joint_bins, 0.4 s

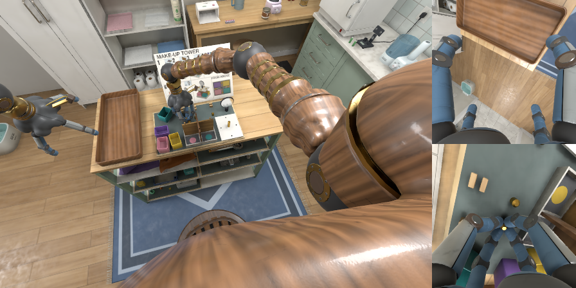R joints 16 75 -114 57 98 -74 -108, 716 -119 890, -22 -5 -98, -84 52 16, 10, tips 0 -15 178, 14 0 178, 0 15 178, -15 0 179. L joints 69 70 -86 119 56 -89 101, 665 353 1161, 40 3 -91, -52 -81 -26, 195, tips 0 110 179, 110 0 179, 0 -110 179, -110 0 179. Torso joints 499. Camera 64 -24 1729, 44 -19 -88, -40 -91 0

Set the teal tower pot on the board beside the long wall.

132 133 131 135 132 131 177 0 128 128 128 128 128 128 128 128 128 128 128 128 128 128 128 128 128 128 128 255 128 128 128 128 128 128 128 128 128 128 128 128 128
